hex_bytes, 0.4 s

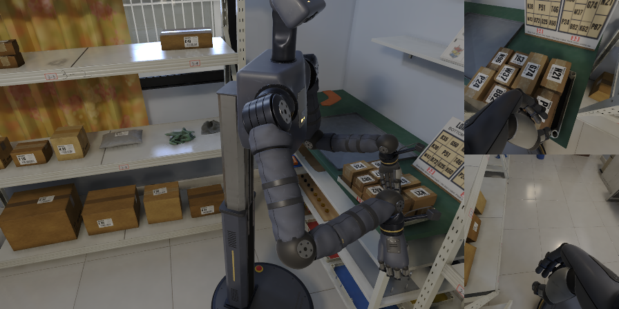R 474 774 603, 41 87 27, -27 40 -88, 14, tips 15 32 124, 21 61 125, 4 62 125, -12 62 122, -28 64 110. L 617 773 952, 10 87 -49, -43 -40 -81, 13, tips 15 -32 124, 21 -61 125, 4 -61 125, -13 -62 122, -27 -64 109. Base. Camera 940, -2 52 85, 100 4 0

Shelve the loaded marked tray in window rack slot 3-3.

800800800800800800D8F800800800800800800800800800800800800800800800800800800800800800DB08008008008008008008008008008008008008008008008A6813AF2
